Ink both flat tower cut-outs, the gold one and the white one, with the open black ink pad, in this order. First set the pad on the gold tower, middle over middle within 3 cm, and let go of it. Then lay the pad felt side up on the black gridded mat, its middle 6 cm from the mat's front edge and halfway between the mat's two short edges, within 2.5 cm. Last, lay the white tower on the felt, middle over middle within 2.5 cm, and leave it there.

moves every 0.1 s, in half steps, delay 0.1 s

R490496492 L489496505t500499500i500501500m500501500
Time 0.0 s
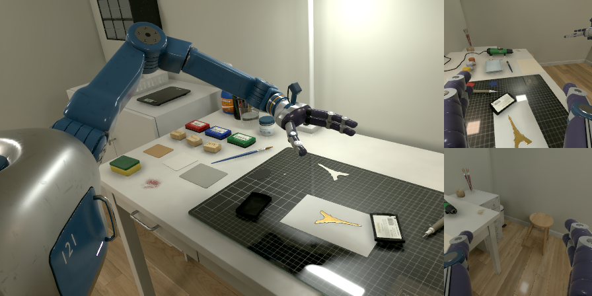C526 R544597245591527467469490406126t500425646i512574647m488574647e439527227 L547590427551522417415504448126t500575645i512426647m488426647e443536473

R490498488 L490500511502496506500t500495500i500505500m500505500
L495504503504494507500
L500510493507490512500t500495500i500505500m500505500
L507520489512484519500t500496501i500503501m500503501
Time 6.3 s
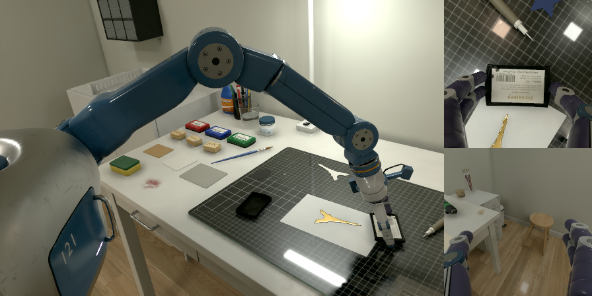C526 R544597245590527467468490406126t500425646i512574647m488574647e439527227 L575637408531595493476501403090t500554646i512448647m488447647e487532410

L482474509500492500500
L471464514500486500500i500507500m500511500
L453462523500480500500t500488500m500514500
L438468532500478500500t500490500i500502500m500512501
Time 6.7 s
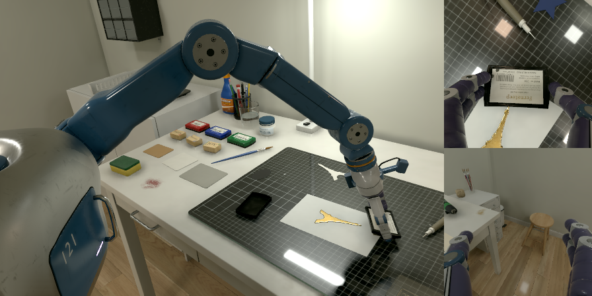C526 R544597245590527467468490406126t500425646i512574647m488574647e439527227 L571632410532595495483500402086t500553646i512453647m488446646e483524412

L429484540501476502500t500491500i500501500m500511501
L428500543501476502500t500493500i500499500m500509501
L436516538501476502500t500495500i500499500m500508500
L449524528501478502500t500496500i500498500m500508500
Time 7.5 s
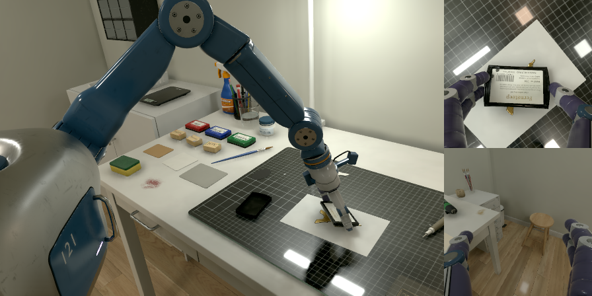C526 R544597245590527467468490406126t500425646i512574647m488574647e439527227 L552635421531595503510500400088t500554645i512452647m488446646e476518421

hold
L495504503i500498500
Lt500496500
Lt500497500
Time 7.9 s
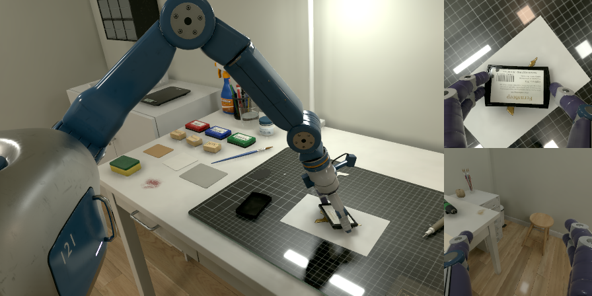C526 R544597245590527467468490406126t500425646i512574647m488574647e439527227 L552636421531595503510500401088t500554645i512452646m488446646e476518421

L495500503
Lm500506501
hold
hold
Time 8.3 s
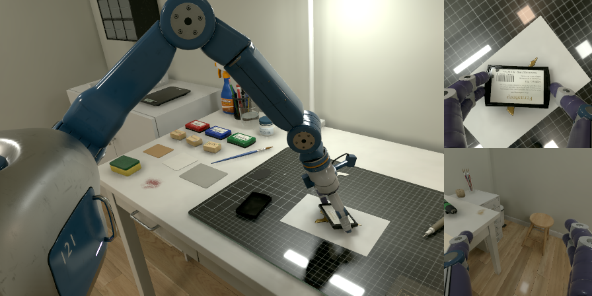C526 R544597245590527467468490406126t500425646i512574647m488574647e439527227 L552636421531595503510500401088t500554645i512452646m488446646e476518421

Lm500505500
Lt500498500i500499500m500503500
Lt500501500i500499500m500499500
Lt500503500i500497500m500498500
Lt500505500i500495500m500496500
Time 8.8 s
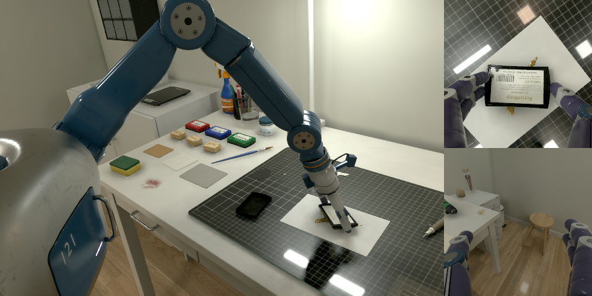C526 R544597245590527467468490406126t500425646i512574647m488574647e439527227 L552636421531595503510500401090t500555645i512451646m488445646e476518421

Lt500508500i500487500m500492500
Lt500505500i500487500m500494500
Li500491500m500498500
Li500498500
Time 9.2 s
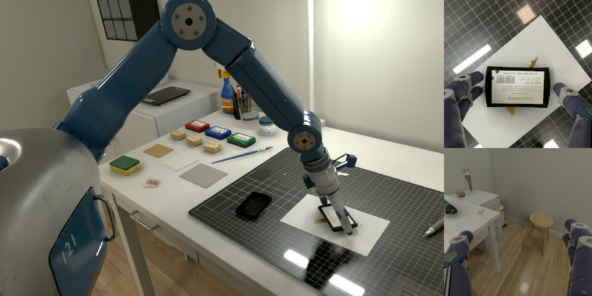C526 R544597245590527467468490406126t500425646i512574647m488574647e439527227 L552636421531595503510500401106t500561645i512438646m488439647e476518421

Li500502500
Li500502500
L494494502i500501500
L495488503502500499500m500499500
L493482504501506497500
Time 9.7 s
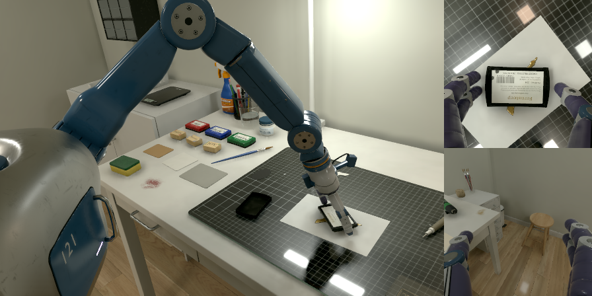C526 R544597245590527467468490406126t500425646i512574647m488574647e439527227 L552635421531595503509500400105t500562645i512440646m488439647e476517421

L493476507500512496500t500499500i500502500m500501500
L492478510497522492500t500497501i500503501m500503501
L491484513495528492500t500493501i500506501m500506501
L491488513495532492500t500497501i500503501m500502501
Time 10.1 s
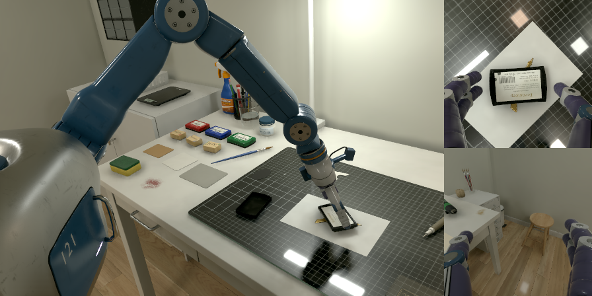C526 R544597245590527467469490406126t500425646i512574647m488574647e439527227 L552631422536593494492497400098t500558646i512443647m488442647e472515427

L491488513496534490500t500494501i500505501m500504501
L491488513495536489500t500503500i500499500m500498500
L491490513495536489500t500498500i500502500m500502500
L493490511495536489500t500503499i500497499m500498499
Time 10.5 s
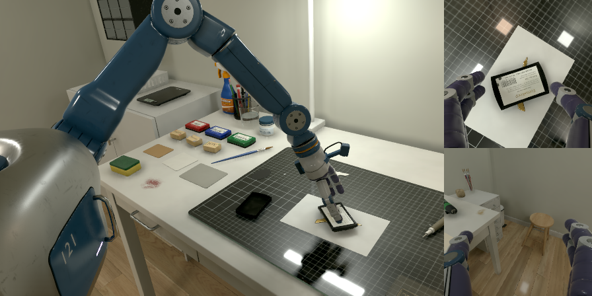C526 R544597245590527467469490406126t500425646i512574647m488574647e439527227 L552630423540590483470495405097t500557646i512445647m488443648e468517438

L493490511495536489500m500499499
L494490513495536489500
L494490513496536490500t500499500i500501500
L492494514496536490500t500494500i500505500m500504500
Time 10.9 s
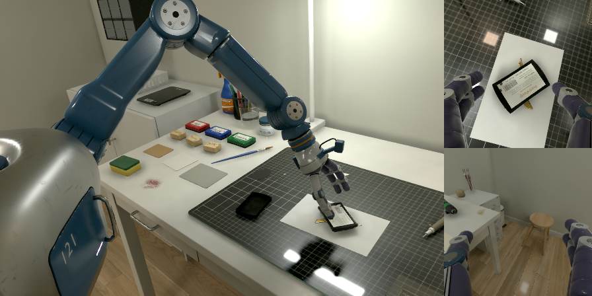C526 R544597245590527467469490406126t500425646i512574647m488574647e439527227 L552628425540586467443495418098t500558646i512443647m488442647e466520446

L492496514495536492500
L494498516494536490500t500496500i500505500m500505500
L495500515495536489500i500504500m500505500
L495500515495536489500t500499500
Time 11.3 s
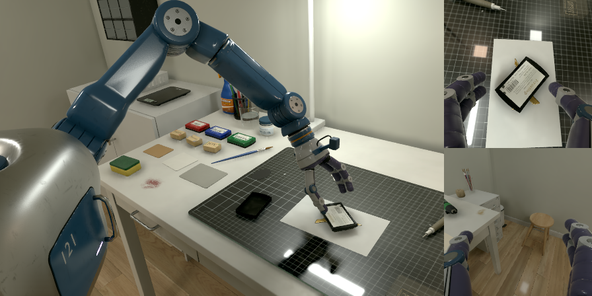C526 R544597245590527467469490406126t500425646i512574647m488574647e439527227 L552628427536581453424497436088t500553646i512449647m488448647e465525451

L494500516496536490500t500502500i500501500m500501500
L494498516496534490500t500497500i500504500m500503500
L495500515494534490500t500499500i500501500m500500499
L494500513494536490500t500495500i500504500m500504500
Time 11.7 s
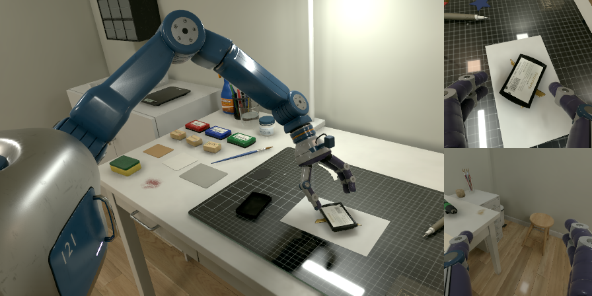C526 R544597245590527467469490406126t500425646i512574647m488574647e439527227 L551628429528576442410501457084t500552646i512451647m488450646e468531453

L494500513496536490500t500499500i500499500m500501500
L494500513496534490500m500500501
L494500513495534492500m500499500
L494500513494534490500
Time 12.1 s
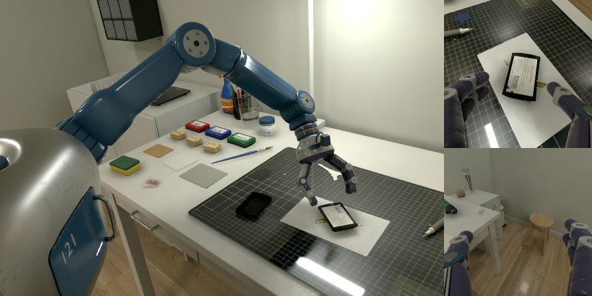C526 R544597245590527467469490406126t500425646i512574647m488574647e439527227 L551629431517572433402506482083t500551646i512451647m488450647e473537452

L493500511496532490500
L494498509497526492500
L494498506497518495500
L493498504498510497500
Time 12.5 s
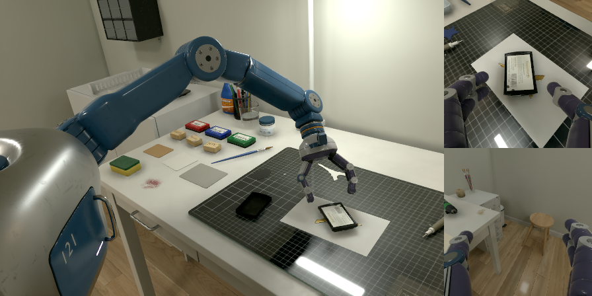C526 R544597245590527467469490406126t500425646i512574647m488574647e439527227 L551629432509570429401511498084t500551646i512451647m488450647e478544449

hold
L494496502500500500500
hold
hold
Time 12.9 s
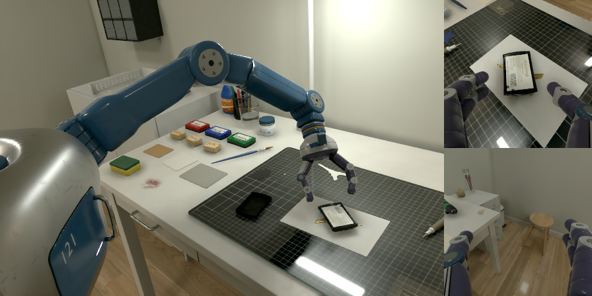C526 R544597245590527467468490406126t500425646i512574647m488574647e439527227 L551629432508569428401512501084t500551646i512451647m488450647e478545449

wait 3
L494498502
hold
hold
L494498502t500498500i500501500m500501500
L493502500t500497500i500502500m500502500
L492508498
L490518495500498500500t500499500
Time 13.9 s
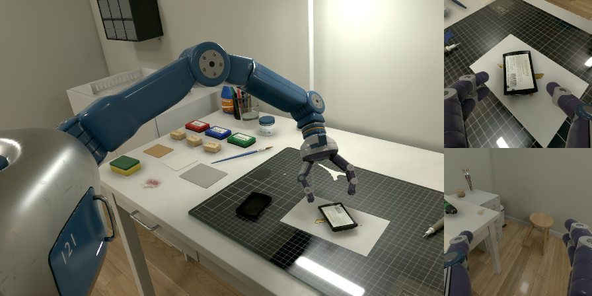C526 R544597245590527467468490406126t500425646i512574647m488574647e439527227 L551630432508569428401512500080t500549646i512452647m488451647e479545449

L490524492500496500500t500499500i500501500m500502500
L490524495t500497500i500504500m500504500
L492520498t500500499i500501500m500501500
L493512500t500499500i500502500m500502500
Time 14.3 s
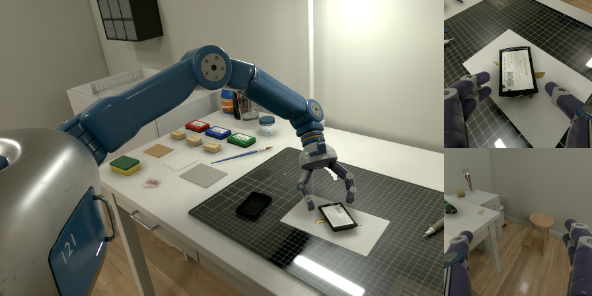C526 R544597245590527467468490406126t500425646i512574647m488574647e439527227 L550635431509569428401512499076t500547646i512454647m488454646e479547449

L493506500t500498500i500502500m500502500
Lt500499500
Lt500498500
Li500502500m500502500
Lt500496500i500505500m500505500
Li500502500m500502500
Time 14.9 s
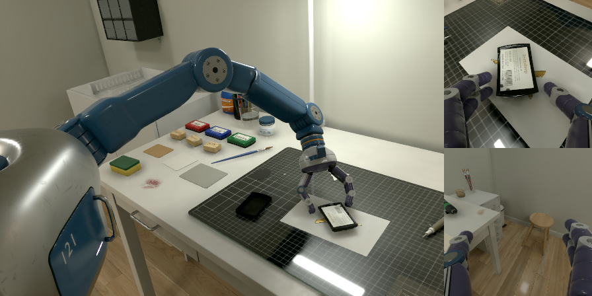C526 R544597245590527467468490406126t500425646i512574647m488574647e439527227 L550637431509569428401512499067t500543645i512459647m488458647e480548448

Li500502500m500502500
Lt500496500i500505500m500505500
Lt500495500
Lt500495500i500505500m500505500
Lt500495500i500505500m500505500
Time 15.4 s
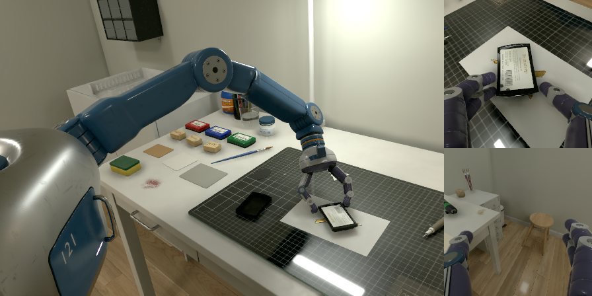C526 R544597245590527467468490406126t500425646i512574647m488574647e439527227 L550637431509569428401512499058t500538645i512464647m488463647e480548448

Lt500499500i500501500m500501500
Lt500498500i500501500m500502500
hold
Lt500497500i500501500m500503500
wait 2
L496492500i500501500
L494484499
L495472492
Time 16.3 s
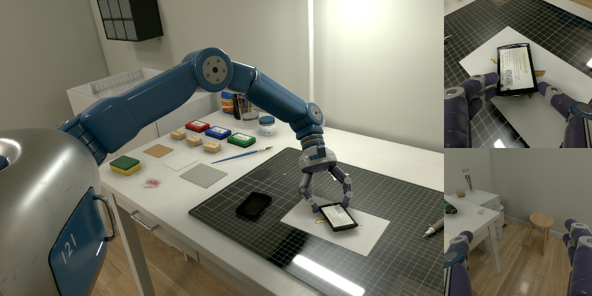C526 R544597245590527467468490406126t500425646i512574647m488574647e439527227 L551636430509569428401512499056t500537646i512465647m488463647e480547448

L496460486
L497450476
L497446466
L499448458
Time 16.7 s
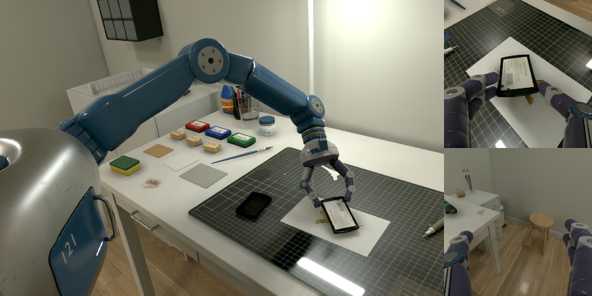C526 R544597245590527467468490406126t500425646i512574647m488574647e439527227 L551628426509569429401512499056t500537646i512466647m488463647e477539447

L503448456
L501448461
L498454471
L497462483
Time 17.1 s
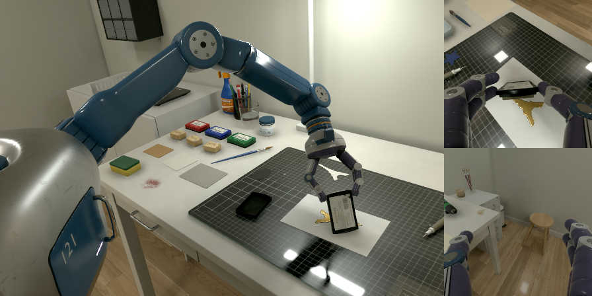C526 R544597245590527467468490406126t500425646i512574647m488574647e439527227 L552618418509570429401512499055t500537646i512466647m488463647e476532444

L497472495
L496484500
Li500501500m500504500
Lt500498500
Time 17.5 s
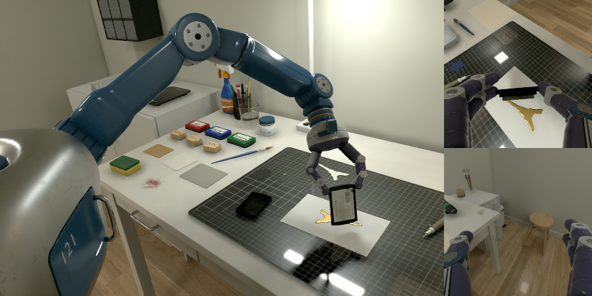C526 R544597245590527467468490406126t500425646i512574647m488574647e439527227 L552613416509570429401512499055t500537646i512466647m488463647e475530443

hold
L492496503t500496499i500502499m500505499
L487496501506498501500t500494499i500503499m500506499
L478498499513498501500
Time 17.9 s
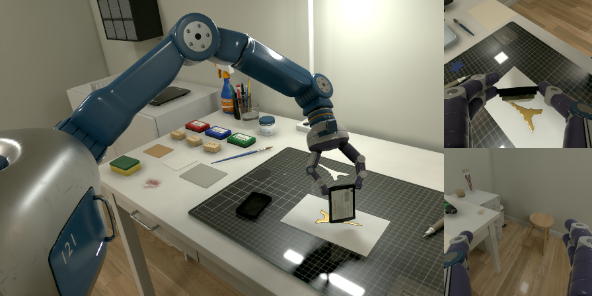C526 R544597245590527467468490406126t500425646i512574647m488574647e439527227 L552613416509570429401512499054t500537646i512467646m488463647e474529443

L464498495524496504500t500494499i500502500m500507499
L448498493530494507500i500502500
L441496492535494506500
L436496493538494507500
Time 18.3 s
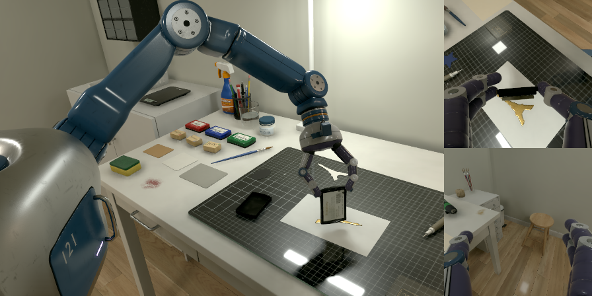C526 R544597245590527467468490406126t500425646i512574647m488574647e439527227 L543614414508583444400508498052t500536645i512470646m488463647e467519443

L438498492538494507500
L438498492539494509500
L438500492539494509500
L438500492539494509500
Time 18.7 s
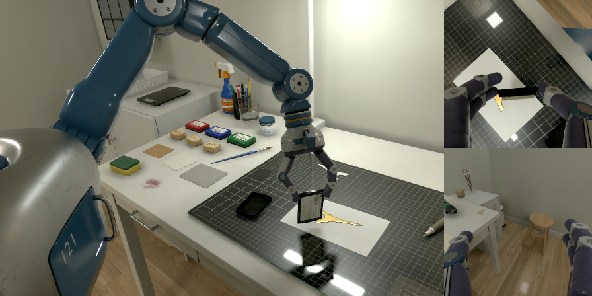C526 R544597245590527467468490406126t500425646i512574647m488574647e439527227 L531615413506595469400504495052t500536645i512470646m488463647e459508436

L441502490536494508500
L447504487535494506500
L463512479527496505500
L481520470517498504500
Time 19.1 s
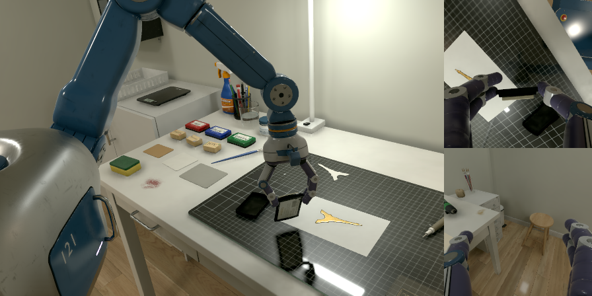C526 R544597245590527467468490406126t500425646i512574647m488574647e439527227 L522616411503600491400502492052t500536645i512470646m488463647e457500420

L496528460509498504500
L504530455
L509532454494500499500
L510532456491500496500
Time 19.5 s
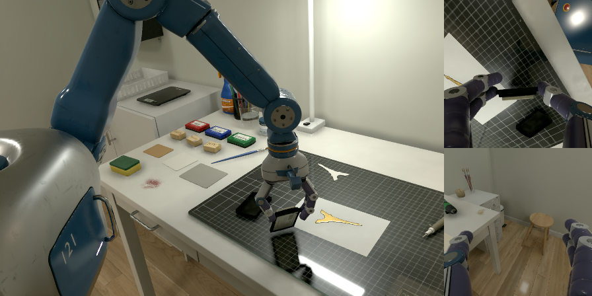C526 R544597245590527467468490406126t500425646i512574647m488574647e439527227 L522623401501600497400501491052t500536645i512470646m488463647e463502404

L509538461486500497500
L506542465483500496500
L505540473482500495500
L502536480485500495500
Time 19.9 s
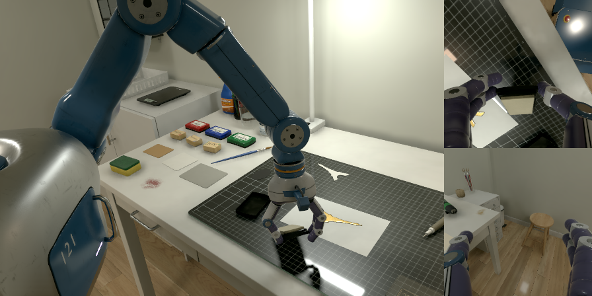C526 R544597245590527467469490406126t500425646i512574647m488574647e439527227 L524630395503599489400502491052t500536645i512470646m488463647e469507401

L499530487488500496500
L499526491491500496500
L498516494493500497500
L497510495
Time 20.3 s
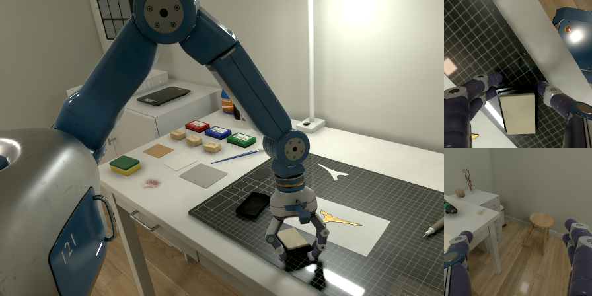C526 R544597245590527467469490406126t500425646i512574647m488574647e439527227 L524637392505598482400504491052t500536645i512470646m488463647e472511403

L498504497497500499500
hold
L497498499
hold
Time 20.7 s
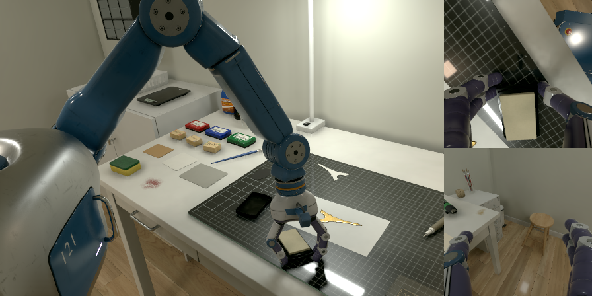C526 R544597245590527467468490406126t500425646i512574647m488574647e439527227 L524638392505598480400504491052t500536645i512470646m488463647e473511404

hold
hold
L496498498
L495498496
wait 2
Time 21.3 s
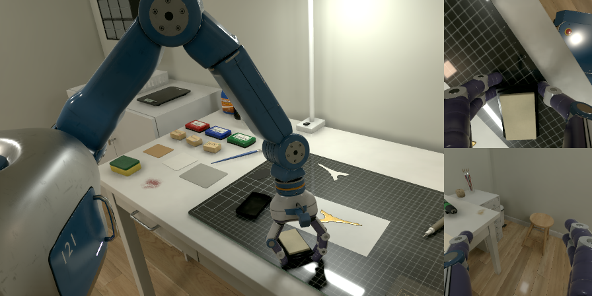C526 R544597245590527467468490406126t500425646i512574647m488574647e439527227 L524638391505598480400504491052t500536645i512470646m488463647e473511403

hold
Lt500497500m500504500
Lt500499500m500501500
Lt500502500i500498500m500498500
Lt500504500i500495500m500496500
Lt500508500i500489501m500493500
Lt500506500
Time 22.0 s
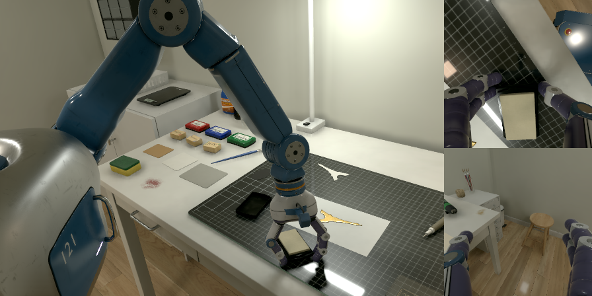C526 R544597245590527467468490406126t500425646i512574647m488574647e439527227 L524638391505598480400504491058t500538645i512468646m488460647e473511403

Lm500498500
Lt500501500i500496500
L496494500t500506500i500492500m500496500
L496484500
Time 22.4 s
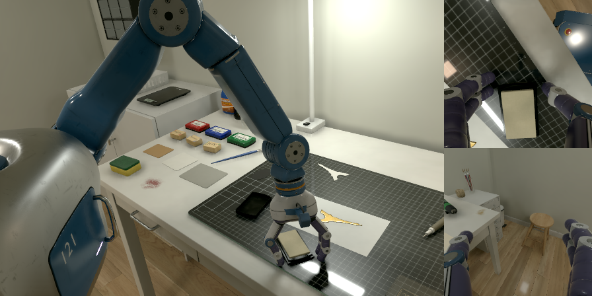C526 R544597245590527467468490406126t500425646i512574647m488574647e439527227 L524637391505598480400504491070t500544646i512458647m488456647e473511404

L497470499
L496456498
L496446498
L496442498
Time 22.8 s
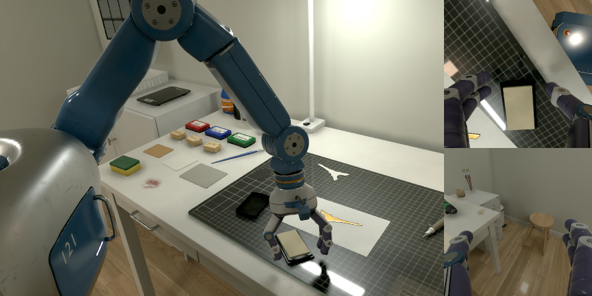C526 R544597245590527467468490406126t500425646i512574647m488574647e439527227 L524631391506598480401504491079t500549646i512453647m488453647e468506403

L497448499
L497462499
L497478499
hold
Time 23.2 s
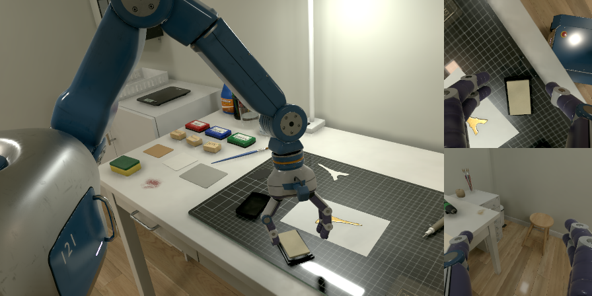C526 R544597245590527467468490406126t500425646i512574647m488574647e439527227 L524622391506598480401504491079t500549646i512452647m488453647e463502403

L497496499
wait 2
Lt500496502i500501501m500501501
Lt500475506i500509505m500510505
Lt500451504i500524508m500523508
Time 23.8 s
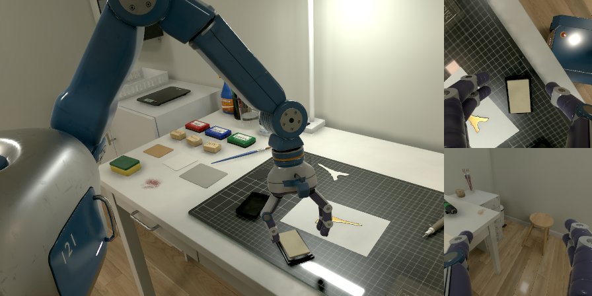C526 R544597245590527467468490406126t500425646i512574647m488574647e439527227 L524621391505598480400504491073t500544648i512453648m488454648e463502403

Lt500432493i500533508m500535507
Lt500433480i500532504m500528504
Lt500452478m500518501
Lt500475485i500515498m500507500
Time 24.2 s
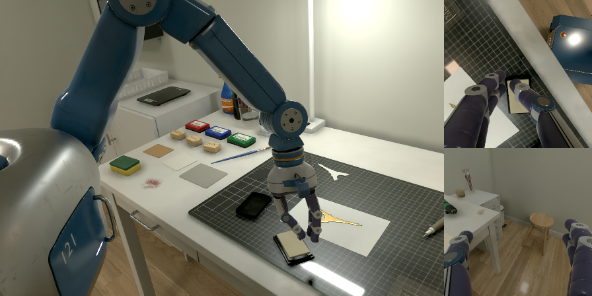C526 R544597245590527467468490406126t500425646i512574647m488574647e439527227 L524621391505598480400504491000t500480644i512478657m488478657e463502403

Lt500483488i500512498m500507499
Lt500485490m500507499
L500498507t500487490i500512499m500507500
L504500521502498499500
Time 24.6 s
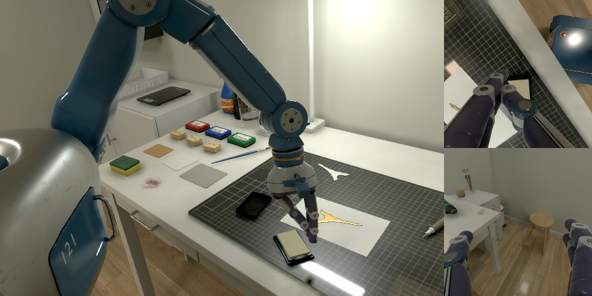C526 R544597245590527467468490406126t500425646i512574647m488574647e439527227 L524621391505598480400504491000t500479643i512477657m488476657e463502404

L512502545504494495500t500487489
L519502571507490493500t500485488i500511499m500510499
L523502589509488492500t500484487i500512499m500513498
L525504600511486491500
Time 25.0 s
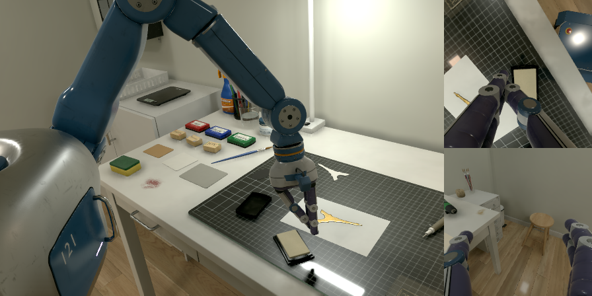C526 R544597245590527467469490406126t500425646i512574647m488574647e439527227 L528622405510598484401508485000t500481644i512478658m488477658e463504419

L527504603511486491500t500484486m500510499
L528504608514486491500t500483486i500509499m500511499
L526502609514484491500t500483486i500508499
L524502605514484491500t500480482m500511499
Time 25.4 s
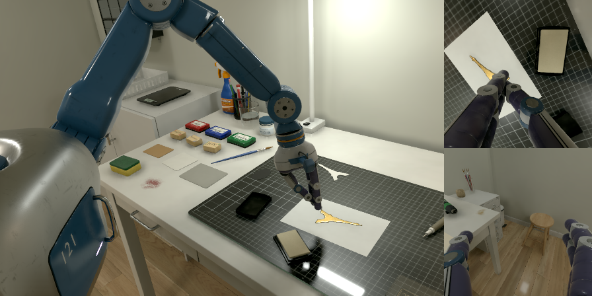C526 R544597245590527467469490406126t500425646i512574647m488574647e439527226 L535623426518598492404515477000t500481643i512477658m488477658e461510437

L522502607514486491500t500483485i500511499
L522504607514486491500t500484485i500510499
L522504607512486490500t500481483
L523504604514486491500t500482484
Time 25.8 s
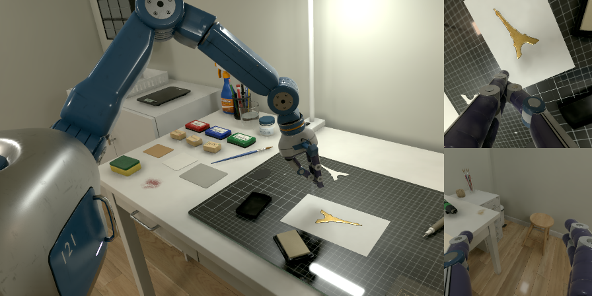C526 R544597245590527467469490406126t500425646i512574647m488574647e439527227 L541624444523597499407522470000t500482643i512479658m488478658e459517450

L524502605514484491500t500482484i500508499
L523502604511484491500t500481482m500509499
L522502602511486491500t500483483
L520502599512486493500t500482482m500508499
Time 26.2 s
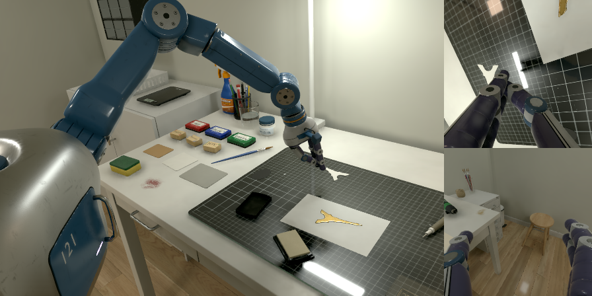C526 R544597245590527467469490406126t500425646i512574647m488574647e439527227 L549626468530595510413531462000t500482643i512479658m488479658e459525457

L516500582512488493500t500481482i500507499
L510500557508492495500t500482483
L503498534505494497500t500482482m500507499
L495496515
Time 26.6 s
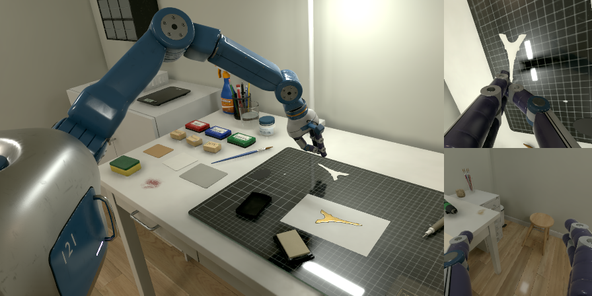C526 R544597245590527467469490406126t500425646i512574647m488574647e439527227 L553627481532593516416536459000t500483642i512480657m488479658e462529458

Lt500481482
L489496502502500499500
Lt500483484
hold
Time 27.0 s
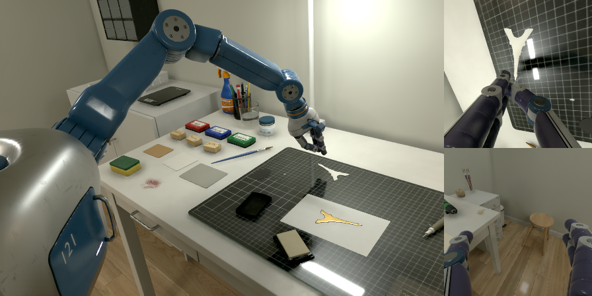C526 R544597245590527467468490406126t500425646i512574647m488574647e439527227 L553626482533593517417537458000t500484642i512481657m488480657e461529458

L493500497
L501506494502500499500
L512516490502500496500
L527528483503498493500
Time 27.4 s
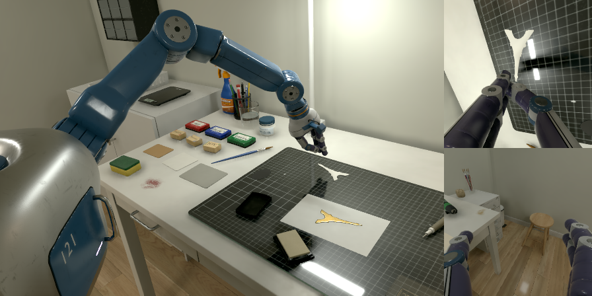C526 R544597245590527467468490406126t500425646i512574647m488574647e439527227 L555628481534593517417538459000t500485642i512481657m488481657e464530456

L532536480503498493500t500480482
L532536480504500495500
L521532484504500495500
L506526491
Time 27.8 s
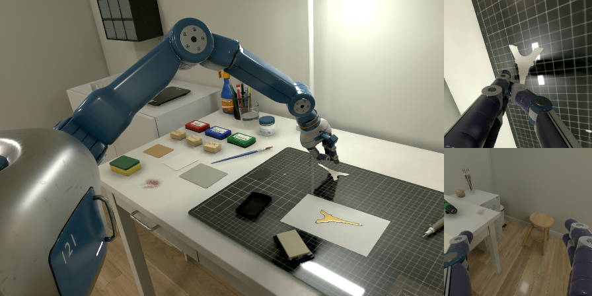C526 R544597245590527467469490406126t500425646i512574647m488574647e439527227 L563635477537591519418541459000t500485642i512481657m488481657e474535449

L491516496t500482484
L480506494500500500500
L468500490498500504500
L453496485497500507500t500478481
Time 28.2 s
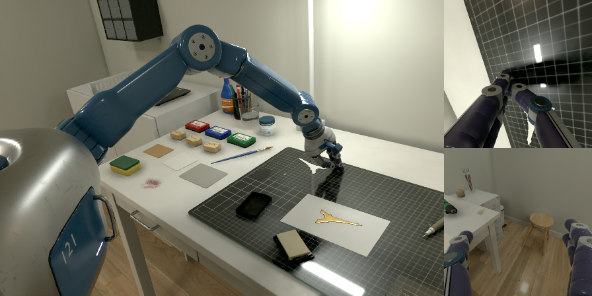C526 R544597245590527467468490406126t500425646i512574647m488574647e439527227 L563639476538591519419542460000t500485642i512481657m488481657e474535449

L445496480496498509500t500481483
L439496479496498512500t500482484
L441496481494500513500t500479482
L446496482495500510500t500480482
